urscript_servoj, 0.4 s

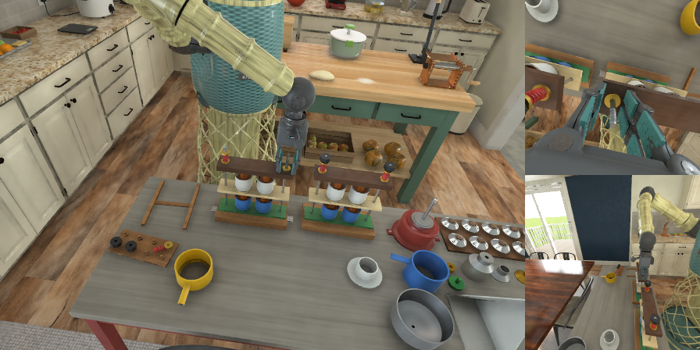R joints 125 15 53 108 -61 -59 -86, 655 60 1088, 0 0 -100, -35 -94 0, 33. Torso joints 734. Camera 1343 -193 1674, -73 19 -66, 19 98 7
servoj([2.1745, 0.2698, 0.9320, 1.8785, -1.0713, -1.0290, -1.5068])
rq_move(180)
set_torso([0.734])

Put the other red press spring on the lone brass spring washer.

servoj([2.2194, 0.2970, 0.9777, 1.8642, -1.0200, -1.1026, -1.5387])
